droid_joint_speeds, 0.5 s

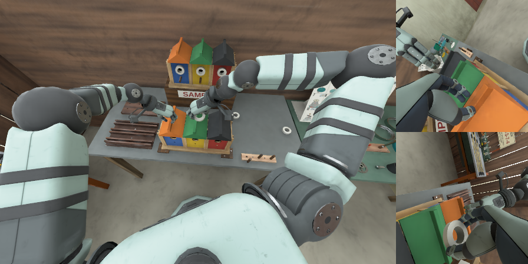R joints 132 51 53 124 41 -6 -100, 457 -162 1068, 30 -19 -93, 23 97 -12, 44, tips 8 14 106, 19 69 106, 3 72 107, -9 32 70. L joints 118 -12 1 67 -56 -35 -69, 522 -30 1012, 16 -8 -98, 44 90 0, 17, tips 13 -25 104, 20 -54 105, 5 -54 105, -9 -34 55. Torso joints 798. Base. Camera 116 -26 1518, 50 -19 -85, -35 -94 0

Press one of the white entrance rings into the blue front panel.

[-0.15, -0.85, 0.18, 0.37, 0.09, 0.83, 0.37, 0.63, 0.000, 0.000, 0.000, 0.000, 0.000, 0.000, 0.000, 0.000, 0.000, 0.000, 0.000, 0.000, 0.01, 0.00, 0.00, 0.01, 0.00, 0.00, 0.00, 0.79, 0.000, 0.000, 0.000, 0.000, 0.000, 0.000, 0.000, 0.000, 0.000, 0.000, 0.000, 0.000, -0.001, 0.000, 0.000, 0.000]
